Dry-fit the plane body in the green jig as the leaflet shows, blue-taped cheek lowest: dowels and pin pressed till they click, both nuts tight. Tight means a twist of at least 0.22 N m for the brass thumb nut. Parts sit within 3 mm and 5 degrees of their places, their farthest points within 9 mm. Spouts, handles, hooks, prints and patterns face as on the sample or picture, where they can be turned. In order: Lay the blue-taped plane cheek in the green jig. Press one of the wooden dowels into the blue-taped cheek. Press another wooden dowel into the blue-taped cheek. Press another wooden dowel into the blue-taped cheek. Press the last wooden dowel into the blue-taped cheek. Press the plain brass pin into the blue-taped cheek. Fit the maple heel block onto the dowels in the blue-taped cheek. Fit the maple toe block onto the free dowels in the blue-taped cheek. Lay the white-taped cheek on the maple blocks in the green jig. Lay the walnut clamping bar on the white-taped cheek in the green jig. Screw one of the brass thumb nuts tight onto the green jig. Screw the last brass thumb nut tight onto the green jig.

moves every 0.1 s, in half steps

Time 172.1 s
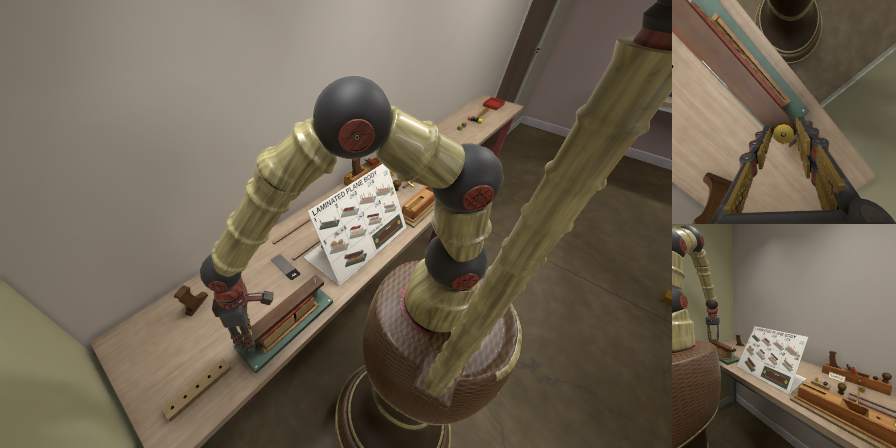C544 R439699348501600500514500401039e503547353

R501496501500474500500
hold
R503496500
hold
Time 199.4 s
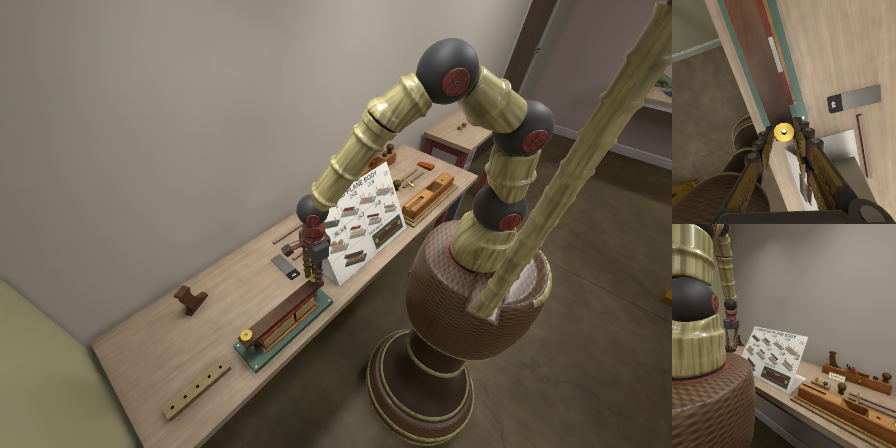C544 R484698396500600500455500589030e549545399

hold
hold
hold
hold
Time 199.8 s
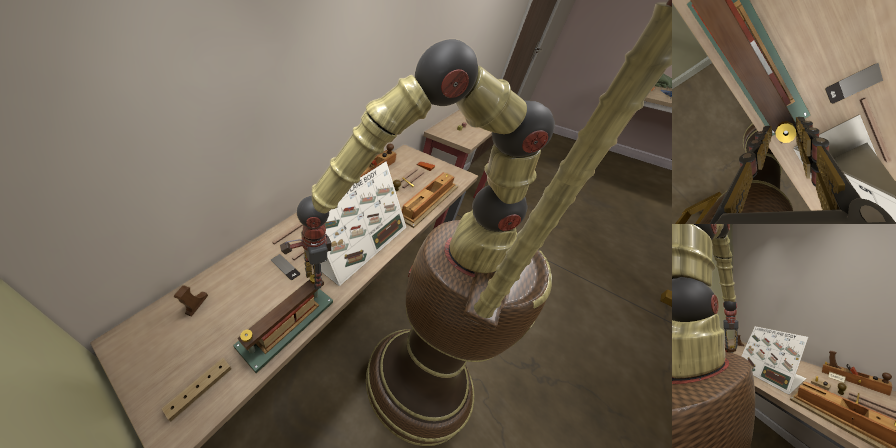C544 R484699395500600500467500594039e548546399

hold
hold
hold
hold
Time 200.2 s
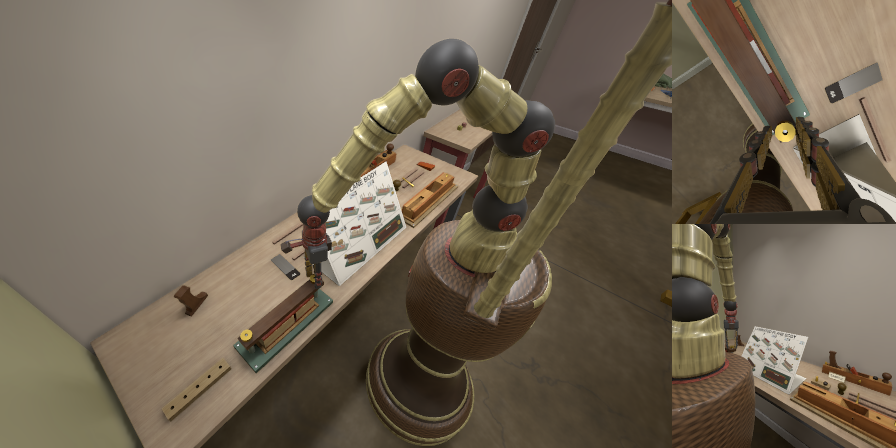C544 R484698395500600500467500594039e548545399

R503496500500456500500
R503496500500410500500
R503496503501386499500
R503496503501384499500
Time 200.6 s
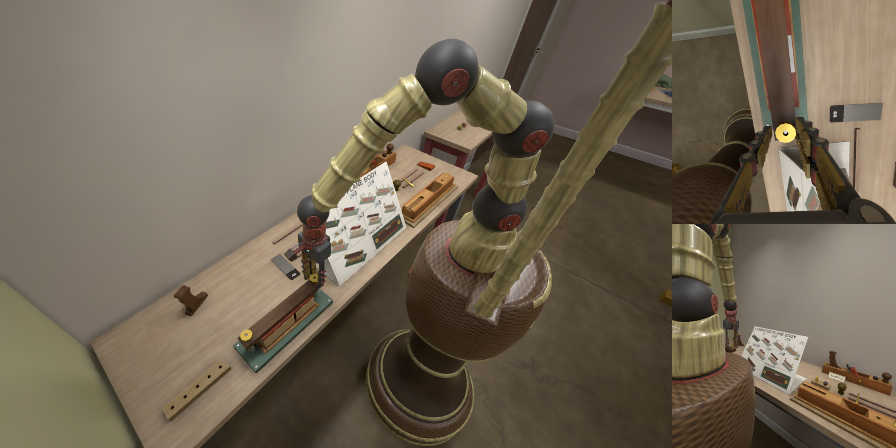C544 R484698395501600500426500567039e548545399

R503496500500384500500
R503496500500384500500
R504496501500386500500
R504496501501386499500
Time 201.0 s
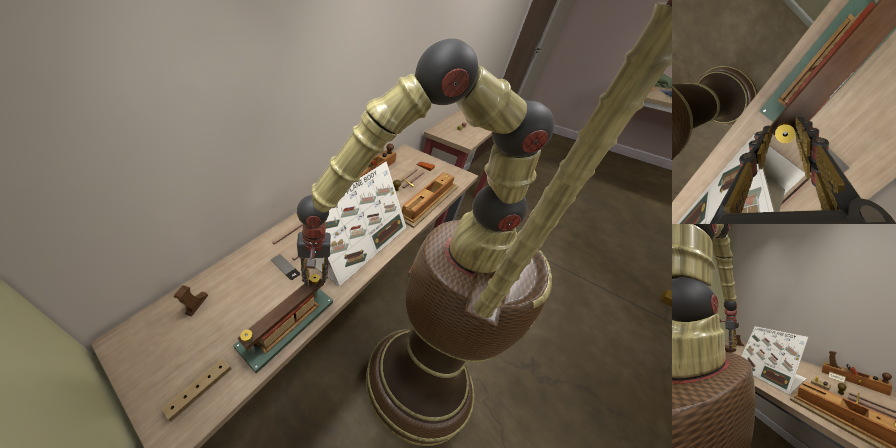C544 R484698395501600500400500501039e548545399

R503498500501384499500
R503498500500384500500
R503496500500384500500
R503496503500384500500
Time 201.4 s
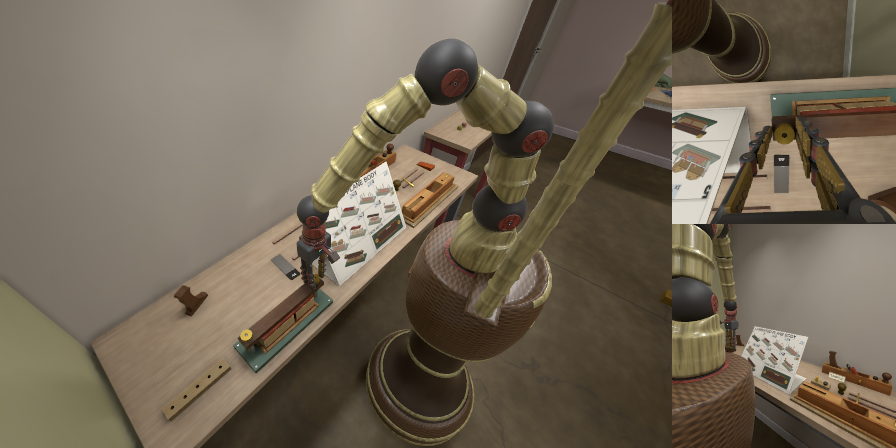C544 R484698395501600500431501428039e548545399

R501496501501384499500
R503496500501386499500
R503496500500384500500
R504496501500384500500
